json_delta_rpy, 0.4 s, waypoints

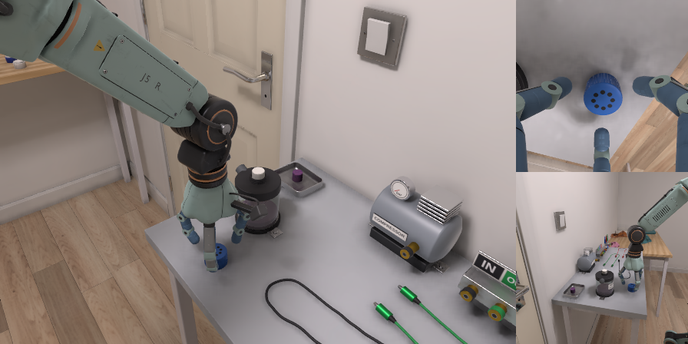R 364 128 39, 0 0 -100, -99 -11 0, 69, tips 0 -42 147, 37 21 146, -37 21 146. Base. Camera 227 -345 540, 35 74 -57, 91 -42 0

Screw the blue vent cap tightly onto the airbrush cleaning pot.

{"arm": {"position": {"x": -0.5, "y": -0.4, "z": -18.6}, "rotation": {"roll": 0.0, "pitch": -0.1, "yaw": 0.0}, "grip": 0.24, "thumb": {"thumb_x": 0.0, "thumb_y": 18.6, "thumb_z": 0.0}, "index": {"index_x": -16.1, "index_y": -9.6, "index_z": 0.0}, "middle": {"middle_x": 16.1, "middle_y": -9.6, "middle_z": 0.0}}}
